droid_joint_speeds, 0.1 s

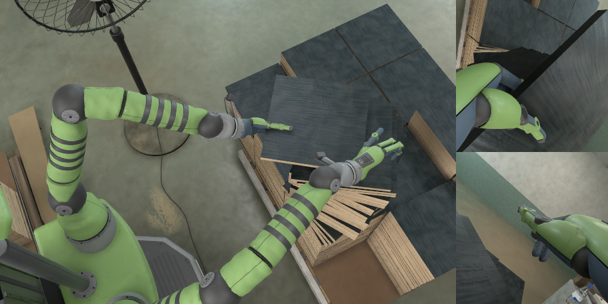R joints -2 47 24 52 106 -33 -146, 933 -163 1205, 48 -9 -87, 88 13 46, 0, tips 73 112 91, 22 80 122, 5 84 130. L joints -20 23 -3 104 108 -13 30, 767 73 1182, 84 -54 -4, -17 -35 92, 15, tips 16 -33 147, 23 -66 145, 5 -59 144. Torso joints 448. Camera 410 -478 2505, 11 39 -91, 90 -44 -8

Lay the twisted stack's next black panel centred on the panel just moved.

[0.00, 0.00, 0.00, 0.00, 0.00, 0.00, 0.00, 1.00, 0.000, 0.000, 0.000, 0.000, 0.000, 0.000, 0.000, 0.000, 0.000, 0.02, 0.00, 0.02, 0.00, 0.03, -0.01, -0.04, 1.00, 0.000, 0.000, 0.000, 0.000, 0.000, 0.000, 0.000, 0.000, 0.000, 0.000]
